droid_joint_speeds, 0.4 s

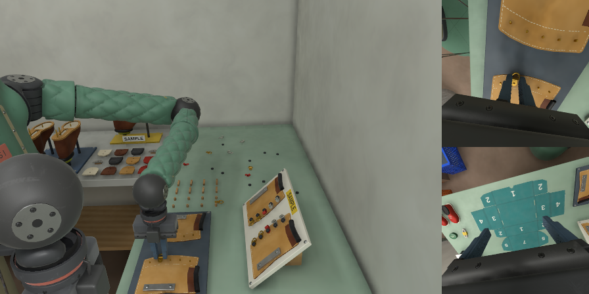R joints 6 105 1 122 106 -87 31, 548 -541 323, 0 0 -100, 0 100 0, 110. L joints 75 25 -95 122 72 -88 8, 527 -67 30, 0 0 -100, 100 -1 0, 15. Torso joints 636. Base. Camera 734 -809 707, -3 90 -43, 100 1 -4

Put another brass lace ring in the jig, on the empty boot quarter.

[0.00, 0.00, 0.00, 0.00, 0.00, 0.00, 0.00, 0.00, 0.04, 0.02, 0.04, 0.03, 0.06, -0.04, 0.03, 0.87, 0.000, 0.000, 0.000, 0.000]
